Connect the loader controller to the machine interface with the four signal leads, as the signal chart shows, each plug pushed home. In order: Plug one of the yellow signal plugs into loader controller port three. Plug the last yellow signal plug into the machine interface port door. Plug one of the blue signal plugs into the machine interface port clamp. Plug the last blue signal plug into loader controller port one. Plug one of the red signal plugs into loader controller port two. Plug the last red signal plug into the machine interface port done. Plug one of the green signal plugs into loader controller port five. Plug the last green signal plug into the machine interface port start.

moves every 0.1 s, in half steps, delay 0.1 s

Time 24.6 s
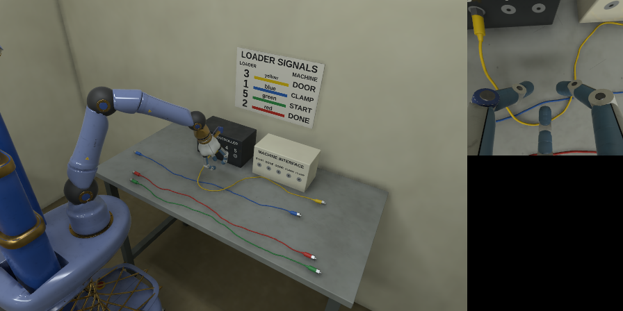C533 R487693525529593524538512408035t500474647i522513646m478513646e396605486

R527502476498518504500
R510500491
hold
hold
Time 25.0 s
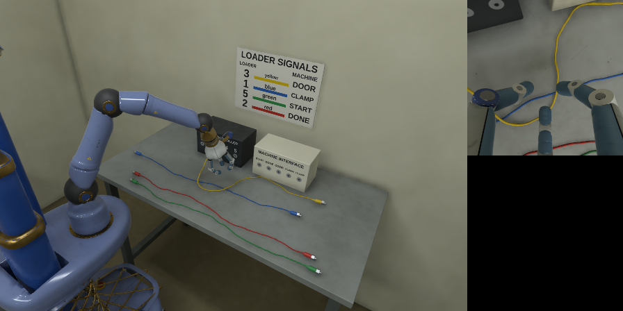C533 R493694519529594519524512404035t500474647i522513646m478513646e400607487

hold
R500500500 B500496500
B500489500
B500481500
B501473500
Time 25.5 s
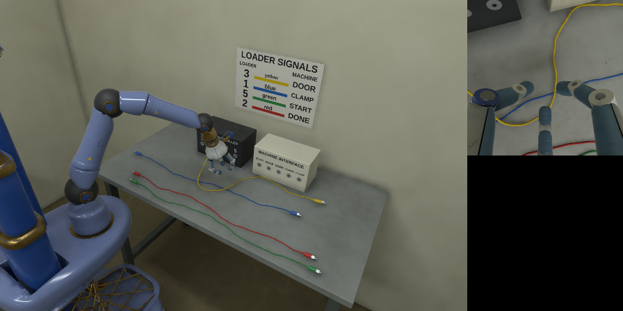C533 R494693518530594519524512404035t500474647i522513646m478513646e401607486

B501466501
B501459501
B500453500
B500448500
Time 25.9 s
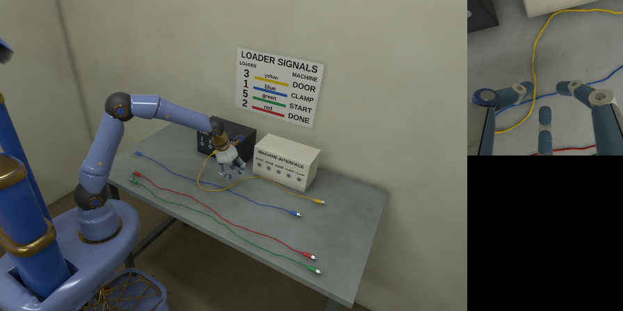C533 R506694511529594519524512404035t500474647i522513646m478513646e413607479

B501444501
B501441501
B501439500
B501439500
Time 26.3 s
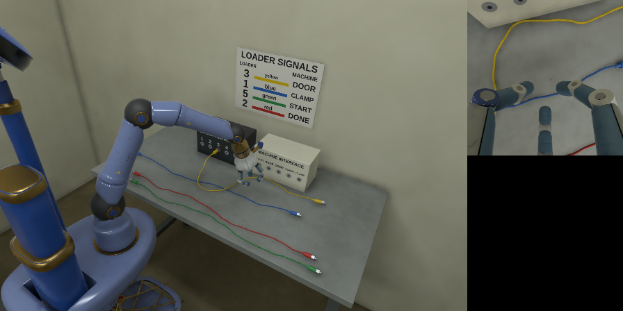C533 R525694500529594519524512404035t500474647i522513646m478513646e432607467

B501440501
B501442501
B500444500
B500449500
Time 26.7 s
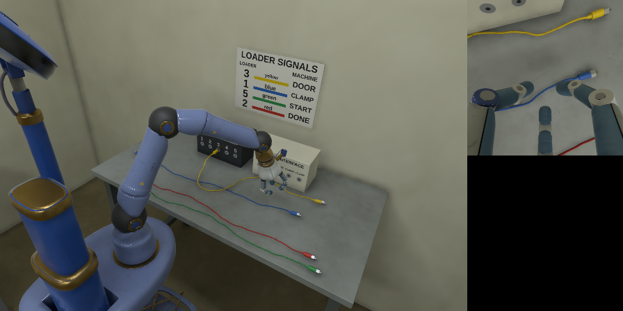C533 R547694487529594519524512404035t500474647i522513646m478513646e454607454

B501454501
B501460501
B500467500
B500475500
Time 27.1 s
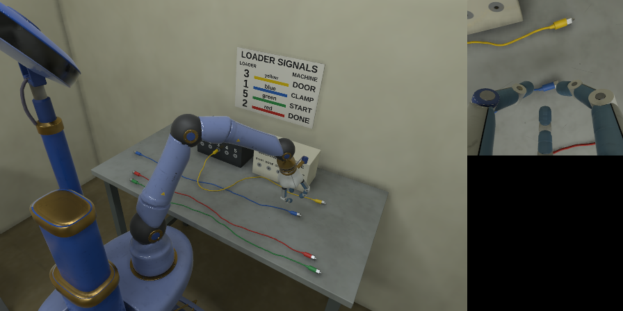C533 R564694477529594519525512404035t500474647i522513646m478513646e470607444

B500483500
B500491500
hold
hold
